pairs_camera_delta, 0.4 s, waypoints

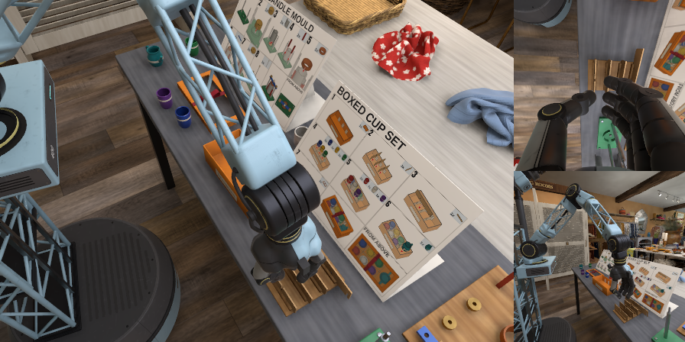R 57 189 759, 9 56 83, 85 -47 23, 10, tips 0 -18 176, 30 16 178, 0 16 178, -30 16 178. Base. Camera 863, 0 -61 -80

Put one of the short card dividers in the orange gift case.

position x=-3 y=+34 z=+44 rotation rx=+0.0 ry=+0.3 rz=+0.4 grip=+1 thumb thumb_x=+0 thumb_y=-1 thumb_z=+1 index index_x=+0 index_y=+0 index_z=+0 middle middle_x=+0 middle_y=+0 middle_z=+0 ring ring_x=+0 ring_y=+0 ring_z=+0
